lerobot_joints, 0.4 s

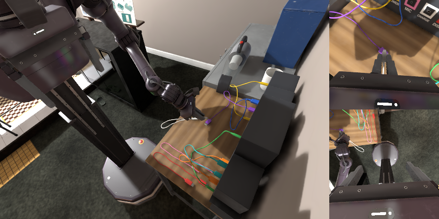R joints 154 16 -111 124 -50 50 -156, 308 -4 495, 0 0 -100, 0 -100 0, 110. L joints -22 29 -19 102 28 -47 40, 417 334 54, 55 33 -77, 51 -86 0, 11. Torso joints 874. Base. Camera 627 -61 676, -49 41 -77, 77 61 -16
{"right_j1.pos": 154.5, "right_j2.pos": 16.2, "right_j3.pos": -111.2, "right_j4.pos": 123.8, "right_j5.pos": -49.9, "right_j6.pos": 49.8, "right_j7.pos": -155.7, "right_grip.pos": 100, "left_j1.pos": -22.5, "left_j2.pos": 28.5, "left_j3.pos": -19.5, "left_j4.pos": 101.6, "left_j5.pos": 27.5, "left_j6.pos": -47.1, "left_j7.pos": 39.8, "left_grip.pos": 10, "t1.pos": 874.1, "forward.pos": 0.0, "left.pos": 0.0, "turn_left.pos": 0.0}

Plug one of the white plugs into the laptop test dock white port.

{"right_j1.pos": 154.5, "right_j2.pos": 16.1, "right_j3.pos": -111.3, "right_j4.pos": 123.7, "right_j5.pos": -49.9, "right_j6.pos": 49.8, "right_j7.pos": -155.8, "right_grip.pos": 100, "left_j1.pos": -16.6, "left_j2.pos": 29.8, "left_j3.pos": -14.2, "left_j4.pos": 100.7, "left_j5.pos": 5.5, "left_j6.pos": -45.1, "left_j7.pos": 40.1, "left_grip.pos": 0, "t1.pos": 874.0, "forward.pos": -0.1, "left.pos": -0.1, "turn_left.pos": 0.0}
